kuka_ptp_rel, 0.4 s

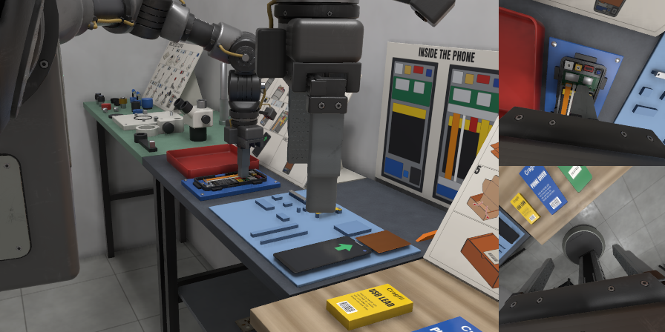R joints 162 5 -147 144 -16 23 -137, 318 -161 1061, 0 0 -100, -31 -95 0, 110. L joints 95 57 -119 74 -66 9 -64, 519 552 814, 0 0 -100, 13 -99 0, 0. Torso joints 699. Base. Camera 135 -508 1188, 34 89 -30, 94 -35 1

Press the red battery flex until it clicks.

R: PTP_REL {A1 -0.25, A2 -0.26, A3 0.07, A4 -0.50, A5 0.01, A6 0.30, A7 0.03}
L: PTP_REL {A1 -2.13, A2 -0.73, A3 -0.03, A4 -1.64, A5 1.77, A6 0.21, A7 -0.45}
